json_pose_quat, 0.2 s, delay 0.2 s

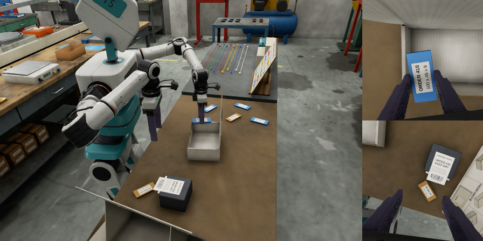R 311 -298 1107, -1 0 -100, 0 -100 0, 76. L 466 87 922, -1 1 -100, 16 -99 -1, 44. Base. Camera 539 -1128 1700, -13 83 -54, 99 12 -5
{"right": {"position": [0.311, -0.298, 1.107], "rotation": [0.001, 1.000, -0.001, -0.003], "gripper": 0.076}, "left": {"position": [0.466, 0.087, 0.922], "rotation": [0.004, -0.997, -0.081, 0.003], "gripper": 0.044}, "base": [0.000, 0.000, 0.000]}

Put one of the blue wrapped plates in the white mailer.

{"right": {"position": [0.310, -0.298, 1.107], "rotation": [0.000, 1.000, -0.001, -0.003]}, "left": {"position": [0.485, 0.015, 0.913], "rotation": [0.002, -1.000, -0.003, 0.000], "gripper": 0.028}}
